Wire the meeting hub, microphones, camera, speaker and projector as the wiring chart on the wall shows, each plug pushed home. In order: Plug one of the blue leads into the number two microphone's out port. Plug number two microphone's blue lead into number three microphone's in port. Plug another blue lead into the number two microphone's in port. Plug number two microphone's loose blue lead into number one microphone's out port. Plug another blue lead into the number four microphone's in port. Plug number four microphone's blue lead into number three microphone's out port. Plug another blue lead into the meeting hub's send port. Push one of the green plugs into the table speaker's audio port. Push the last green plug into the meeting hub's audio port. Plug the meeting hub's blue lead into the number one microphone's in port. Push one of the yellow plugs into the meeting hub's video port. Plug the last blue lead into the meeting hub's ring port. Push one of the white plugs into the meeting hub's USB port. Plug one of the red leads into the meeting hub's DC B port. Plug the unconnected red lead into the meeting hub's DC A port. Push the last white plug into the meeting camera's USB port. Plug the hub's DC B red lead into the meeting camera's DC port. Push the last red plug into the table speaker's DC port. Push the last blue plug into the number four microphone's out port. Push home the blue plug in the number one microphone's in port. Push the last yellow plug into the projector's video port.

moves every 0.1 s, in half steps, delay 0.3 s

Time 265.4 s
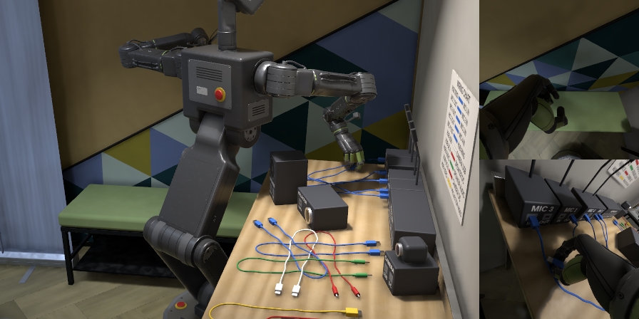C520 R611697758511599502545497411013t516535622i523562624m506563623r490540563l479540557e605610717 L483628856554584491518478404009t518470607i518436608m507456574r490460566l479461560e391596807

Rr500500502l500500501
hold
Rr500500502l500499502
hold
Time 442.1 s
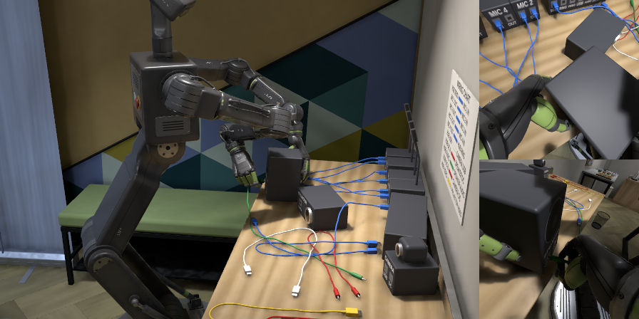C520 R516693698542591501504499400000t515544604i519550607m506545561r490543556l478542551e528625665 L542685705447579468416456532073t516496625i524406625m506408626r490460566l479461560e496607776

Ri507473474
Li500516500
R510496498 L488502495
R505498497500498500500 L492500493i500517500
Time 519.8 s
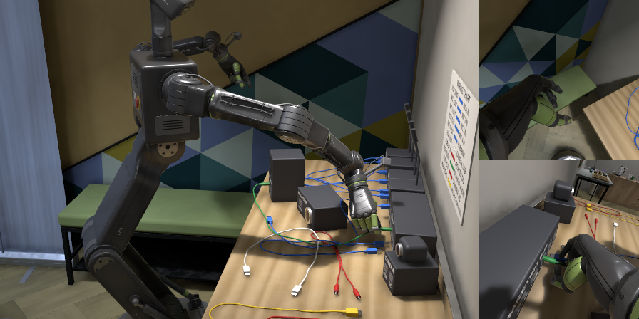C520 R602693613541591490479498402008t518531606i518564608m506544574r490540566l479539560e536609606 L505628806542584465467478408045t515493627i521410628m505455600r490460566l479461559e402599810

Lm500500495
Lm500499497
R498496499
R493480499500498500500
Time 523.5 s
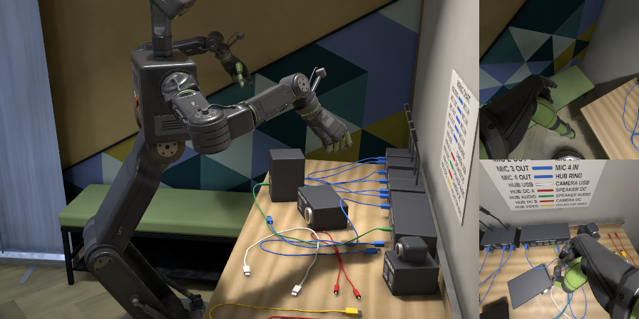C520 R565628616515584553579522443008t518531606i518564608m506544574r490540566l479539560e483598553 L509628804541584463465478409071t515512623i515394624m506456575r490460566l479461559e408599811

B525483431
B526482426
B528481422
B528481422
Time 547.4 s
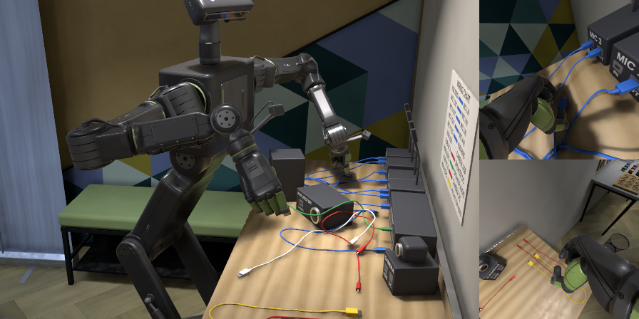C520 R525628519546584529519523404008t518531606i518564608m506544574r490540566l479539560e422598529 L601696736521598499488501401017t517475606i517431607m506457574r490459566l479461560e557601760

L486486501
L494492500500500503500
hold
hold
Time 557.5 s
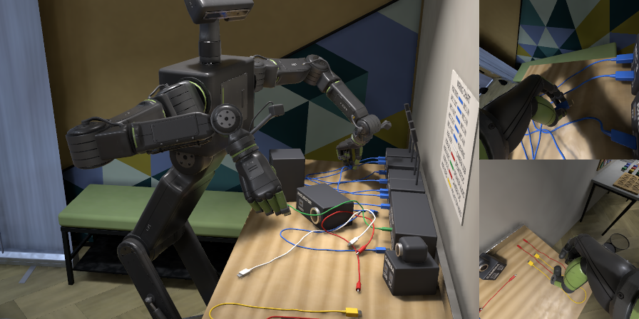C520 R525628519546584529519523404008t518531606i518564608m506544574r490540566l479539560e422597529 L605688736506600506544503410009t514470624i523446625m506445624r490458556l478458551e566601751

L521488513501552496500
L518510507501546496500
L517530502501536496500t510449468i493528484r500499499
L514538499503522497500
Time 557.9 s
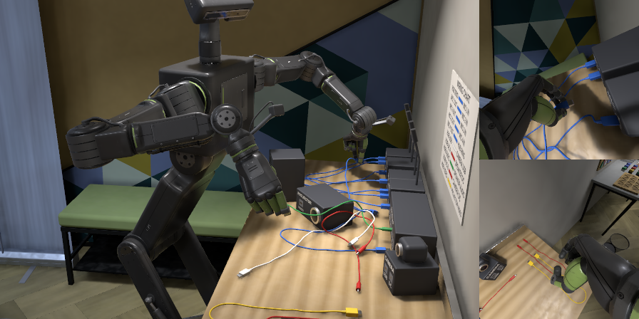C520 R525628519546584529519523404008t518531606i518564608m506544574r490540566l479539560e422597529 L612683738507600503506502400009t514470624i523446625m506445624r490458556l478458551e561598756

L510530498
L504516501498502499500
L499504502
hold
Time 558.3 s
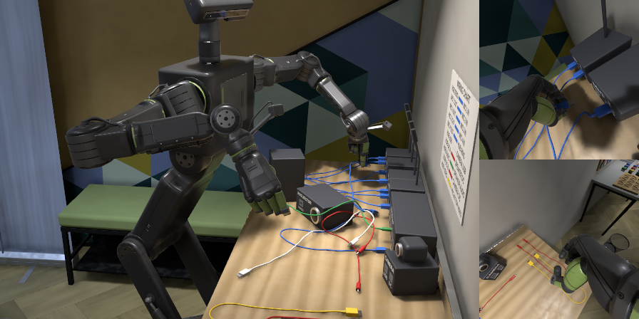C520 R525628519546584529519523404008t518531606i518564608m506544574r490540566l479539560e422597529 L616688739510599502479504402009t514470624i524446625m506446624r490457556l478458551e560599758

hold
hold
hold
L514496499500496500500
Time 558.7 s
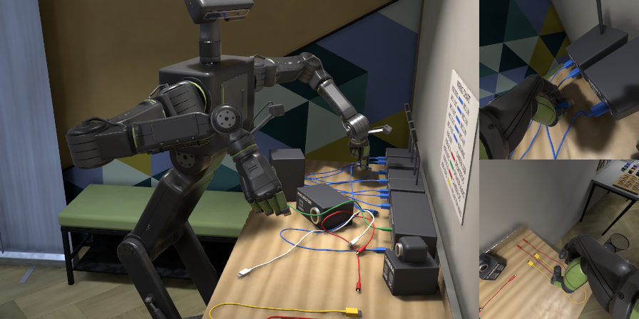C520 R525628519546584529519523404008t518531606i518564608m506544574r490540566l479539560e422597529 L616690739510599501478503403009t514470624i524446625m506446624r490457556l478458551e560600757

L530494496500490500500
L538494493500488500500e535498469
L541494493500490500500
L536494495501494498500
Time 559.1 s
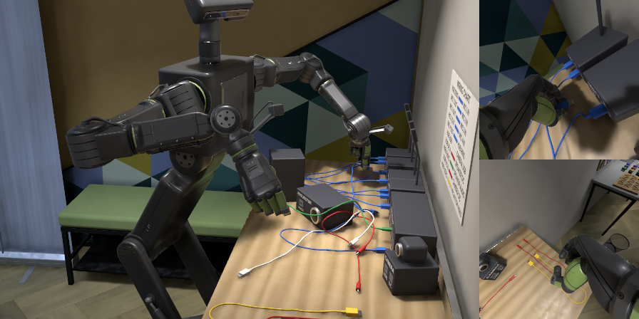C520 R525628519546584529519523404008t518531606i518564608m506544574r490540566l479539560e422597529 L618690739510599501480503402009t514470624i524446625m506446624r490457556l478458551e561600756

L525496495
L513498498
Li493529483
hold
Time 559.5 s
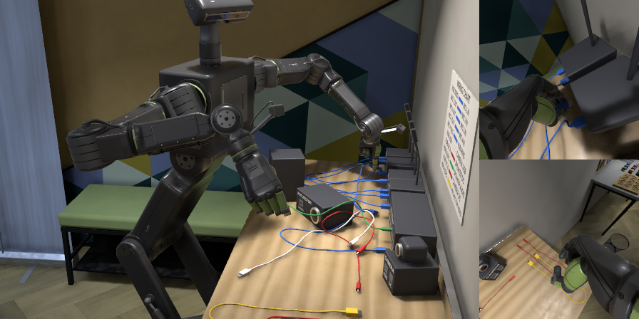C520 R525628518546584529519523404008t518531606i518564608m506544574r490540566l479539560e422598529 L626689737511599502486504401009t514470624i524446625m506446624r490457556l478458551e567600750

hold
hold
L503500500
L506500500
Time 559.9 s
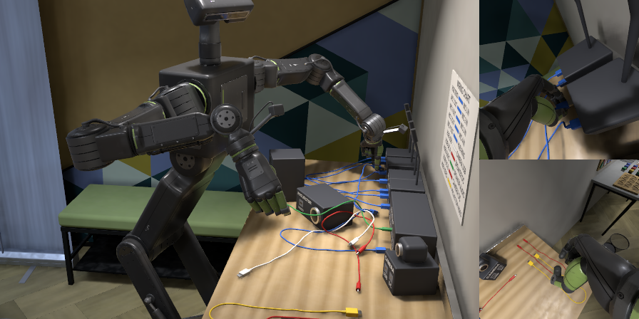C520 R525628519546584529519523404008t518531606i518564608m506544574r490540566l479539560e422598529 L628689737511599502486504401009t514470624i523446625m506446624r490457556l478458551e568600749

L507498498
L506498500
L506498500
L506498500
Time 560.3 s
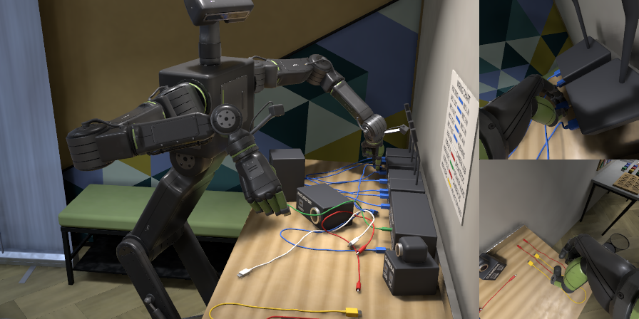C520 R525628519546584529519523404008t518531606i518564608m506544574r490540566l479539560e422598529 L629689737511599502486504401009t514470624i523446625m506446624r490457556l478458551e569600748

L506498500498500499500
hold
L504498498
hold
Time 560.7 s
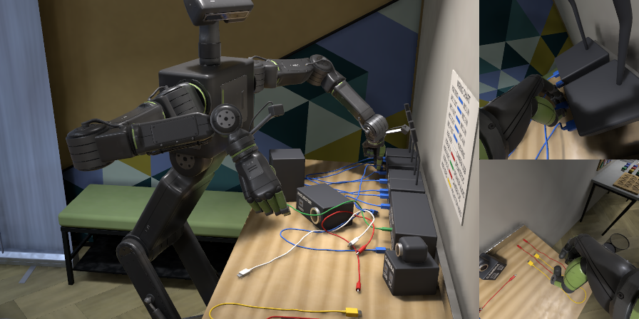C520 R525628519546584529519523404008t518531606i518564608m506544574r490540566l479539560e422598529 L630689737510599502487504401009t514470624i523446625m506446624r490457556l478458551e570600747

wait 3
L498496499
L493494499
L489494501500500500500
L486494504
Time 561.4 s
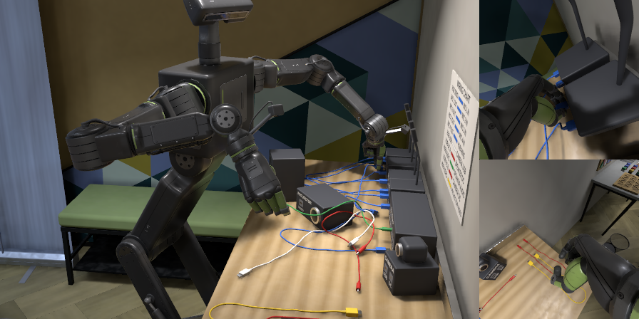C520 R525628519546584529519523404008t518531606i518564608m506544574r490540566l479539560e422598529 L629689737511599502487503401009t514470624i523446625m506446624r490457556l478458551e570600747

hold
L494498500
hold
hold
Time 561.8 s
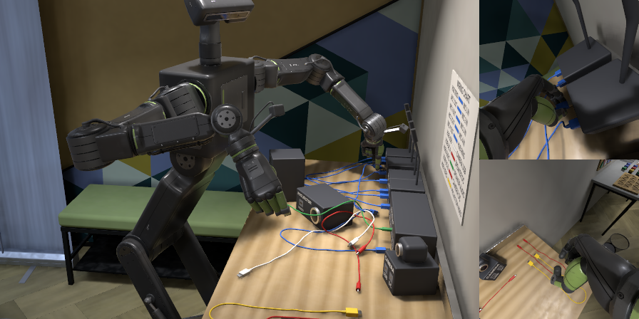C520 R525628519546584529519523404008t518531606i518564608m506544574r490540566l479539560e422598529 L628688737511599502487503401009t514470624i523446625m506446624r490457556l478458551e568600749

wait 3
L503496500
L507496498
L508496497
L506498500
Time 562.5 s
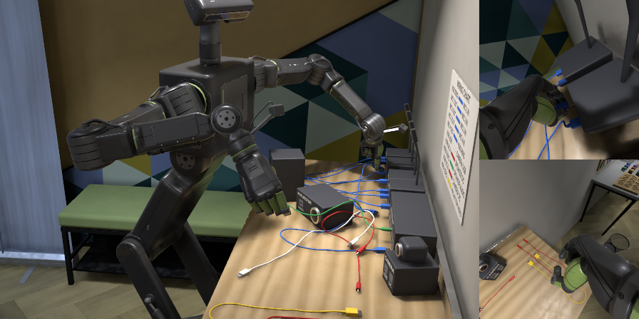C520 R525628519546584529519523404008t518531606i518564608m506544574r490540566l479539560e422598529 L627689737511599502487503401009t514470624i523446625m506446624r490457556l478458551e568600749

L506498500
L506498500
L504498501
hold
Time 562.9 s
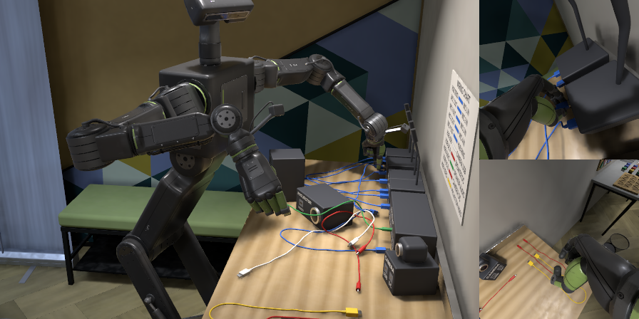C520 R525628519546584529519523404008t518531606i518564608m506544574r490540566l479539560e422598529 L629688736511599502487503401009t514470624i523446625m506446624r490457556l478458551e569600748

L504500498
hold
hold
L503498500
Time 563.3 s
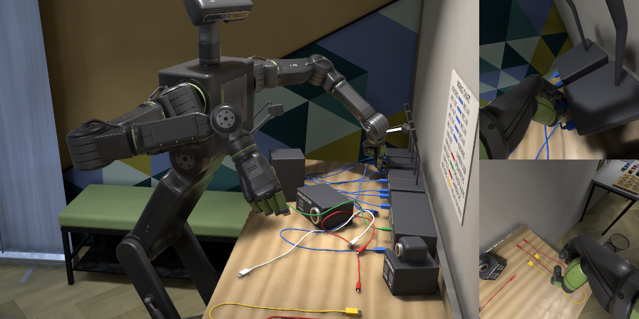C520 R525628519546584529519523404008t518531606i518564608m506544574r490540566l479539560e422598529 L630688736511599502487503401009t514470624i523446625m506446624r490457556l478458551e570600747

hold
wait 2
L510498495504490498500t512447465i493531481m498525484
L515498492510480498500
L515498492513484498500
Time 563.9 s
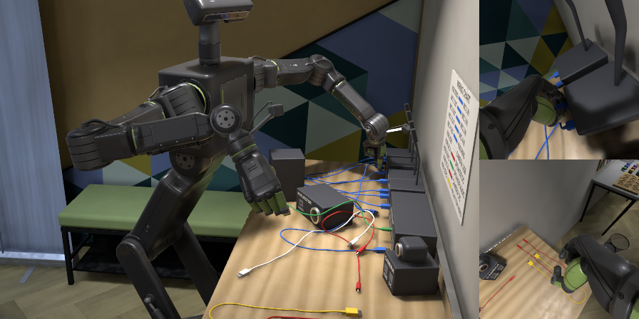C520 R525628519546584529519523404008t518531606i518564608m506544574r490540566l479539560e422598529 L630688736510599502487504401009t514470624i523446625m506446624r490457556l478458551e570600747

L517498493514494496500
L518500494511500496500
L520502496t514447464m497527482
L520502496494500498500t512448464i493528483
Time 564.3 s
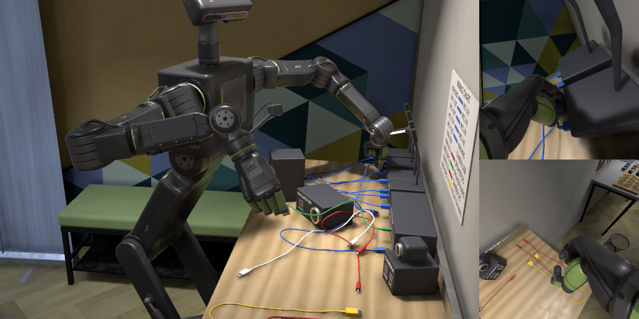C520 R524628519547584529519523404008t518531606i518564608m506544574r490540566l479539560e422598529 L631688736510599511497511401009t512469623i523446625m506445625r490457556l478458551e573602742

L522502496486500498500
L522500496480502499500
L521498494477502499500t514449466m497529480
L518494492477502499500
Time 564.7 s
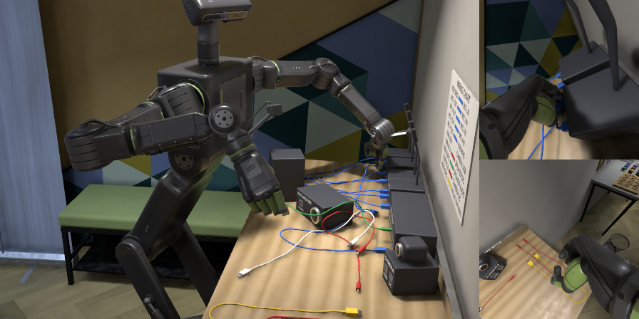C520 R524628519547584529519523404008t518531606i518564608m506544574r490540566l479539560e422598529 L631689736510599512497512401008t511468623i524446625m507444626r490457556l478458551e574602740

L519494490483502498500
L519494490494502498500
L520494489504502495500
L522494487508502497500
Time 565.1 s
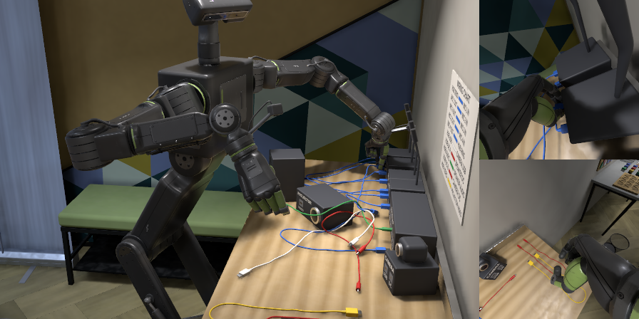C520 R524628519547584529519522404008t518531606i518564608m506544574r490540566l479539560e422598529 L632689736509600498497498400008t508468623i523448625m506443626r490457556l478458551e572601744

L523494488508502497500
hold
hold
hold
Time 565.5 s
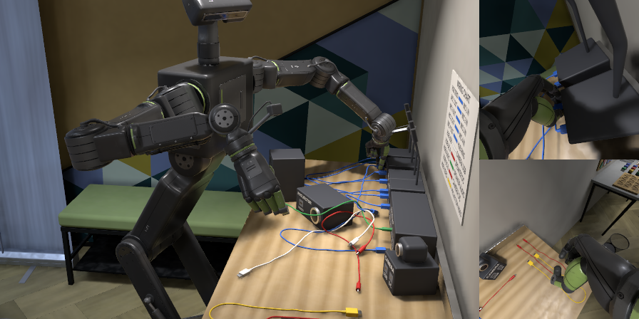C520 R524628519547584529519522404008t518531606i518564608m506544574r490540566l479539560e422598529 L632689736509600502497503400007t506468622i523448625m506444626r490457556l478458551e573602743

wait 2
L508496497t509470488i497514493m499516491
L499498502t501500500i500501500m500501500
L499498502t499502500i500498500m499498500
Lt499503499i497495500m497496500
